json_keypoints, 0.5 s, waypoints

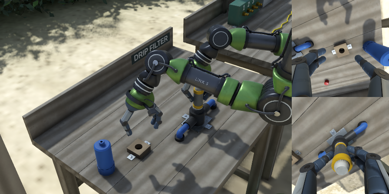R 434 197 123, -1 -1 -100, -34 -94 2, 30, tips 0 -23 145, 12 24 147, -12 24 147. L 434 455 131, 0 0 -100, 25 97 0, 73, tips 0 45 145, 12 -44 146, -12 -44 146. Camera -215 913 847, 64 -48 -60, -63 -78 -6
{"right": {"points": [435.3, 198.5, 243.2, 442.4, 220.2, 122.8, 425.4, 173.5, 123.7], "thumb": [0.0, -23.0, 145.0], "index": [11.5, 23.6, 146.7], "middle": [-11.5, 23.9, 147.0]}, "left": {"points": [434.6, 454.6, 250.7, 445.9, 499.7, 130.7, 422.8, 410.1, 130.6], "thumb": [0.0, 45.5, 145.1], "index": [11.5, -44.0, 146.5], "middle": [-11.5, -44.3, 146.5]}}

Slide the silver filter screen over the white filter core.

{"right": {"points": [436.7, 194.0, 288.6, 447.7, 226.3, 168.0, 422.8, 158.1, 169.3], "thumb": [0.0, -35.4, 145.0], "index": [11.5, 34.7, 146.5], "middle": [-11.5, 34.9, 146.7]}, "left": {"points": [462.6, 565.6, 286.2, 475.4, 610.2, 166.2, 450.2, 521.1, 166.1], "thumb": [0.0, 45.0, 145.0], "index": [11.5, -44.4, 146.5], "middle": [-11.5, -44.6, 146.5]}}
